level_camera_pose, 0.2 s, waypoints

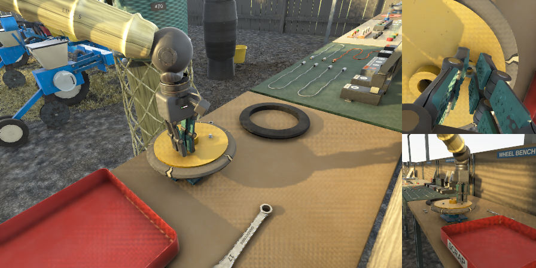R -68 344 472, 0 100 0, -81 0 -59, 12. Base. Camera 462, -4 55 83, 100 7 0
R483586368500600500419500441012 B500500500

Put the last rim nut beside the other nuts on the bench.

R483586368500600500419500441000
